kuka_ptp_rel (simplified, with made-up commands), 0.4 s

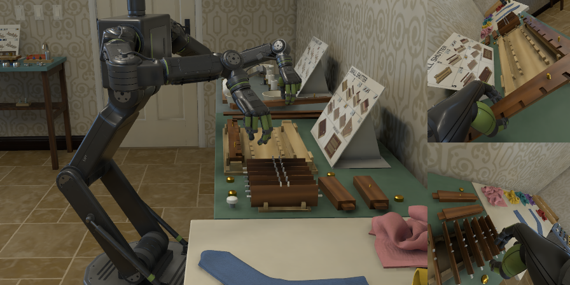R joints 75 64 -75 100 -133 82 -103, 538 -399 155, 0 0 -100, 77 -64 0, 32, tips 15 24 124, 24 70 125, 6 70 125, -10 40 67, -21 39 59. L joints 39 45 -19 81 77 -85 -47, 519 328 100, -2 3 -100, -53 85 3, 33, tips 15 -23 124, 23 -71 125, 7 -71 125, -10 -42 56, -22 -42 51. Torso joints 436. Base. Camera 803 -1794 588, -26 92 -30, 96 27 -2

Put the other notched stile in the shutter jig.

R: PTP_REL {A1 0.00, A2 0.05, A3 0.01, A4 0.06, A5 0.00, A6 0.00, A7 0.02}
R: GRIP(32.1)
L: PTP_REL {A1 4.31, A2 -7.82, A3 -5.65, A4 1.73, A5 -15.04, A6 4.73, A7 22.54}
L: GRIP(18.1)
